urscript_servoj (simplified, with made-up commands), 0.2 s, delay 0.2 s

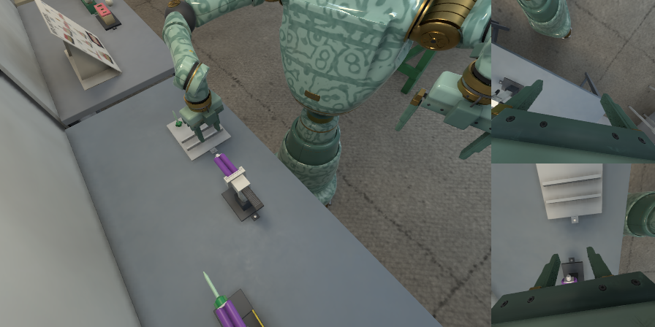R joints 86 34 -82 92 -135 114 120, 504 -164 170, 0 -1 -100, -99 17 0, 52. L joints 157 70 -132 124 155 -117 87, 338 334 338, 0 0 -100, 0 100 0, 110. Torso joints 385. Base. Camera 773 239 736, -37 -36 -85, -61 79 -7
right: servoj([1.5065, 0.5866, -1.4396, 1.6033, -2.3553, 1.9901, 2.0884])
right: rq_move(135)
left: servoj([2.7462, 1.2291, -2.2982, 2.1691, 2.6980, -2.0451, 1.5219])
left: rq_move(0)
set_torso([0.385])
set_base([0.000, 0.000, 0.0000])

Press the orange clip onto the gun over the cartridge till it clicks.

right: servoj([1.4142, 0.9216, -1.4493, 1.8358, -2.3278, 1.8833, 1.9260])
left: servoj([2.7464, 1.2281, -2.2984, 2.1695, 2.6977, -2.0454, 1.5227])
set_base([0.000, 0.000, 0.0001])
